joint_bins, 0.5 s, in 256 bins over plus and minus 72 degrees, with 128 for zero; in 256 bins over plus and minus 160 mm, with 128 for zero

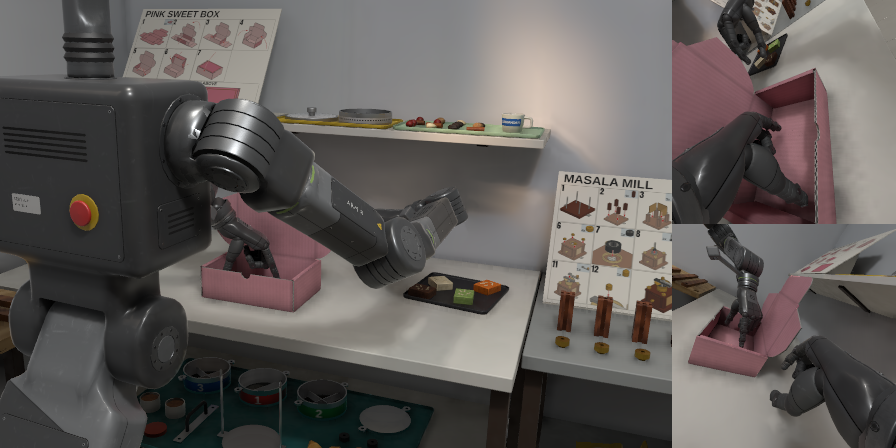R joints 47 24 -19 52 95 -85 -73, 560 -178 103, -2 49 -87, 26 84 47, 22, tips 15 21 124, 15 73 125, 7 44 74, -10 40 66, -21 39 60. L joints 62 34 -83 96 62 -47 7, 467 38 35, 0 1 -100, -55 84 1, 72, tips 15 12 123, 15 -106 124, 6 -44 74, -10 -40 66, -22 -39 59. Torso joints 373. Base. Camera -726 -688 536, 88 39 -26, 41 -91 2

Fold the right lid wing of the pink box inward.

129 128 128 127 128 128 128 59 128 128 128 128 128 128 128 128 128 128 128 128 128 128 128 126 127 127 126 127 130 127 191 128 128 128 128 128 128 128 128 128 128 128 128 128 128 128 128 128 128 128
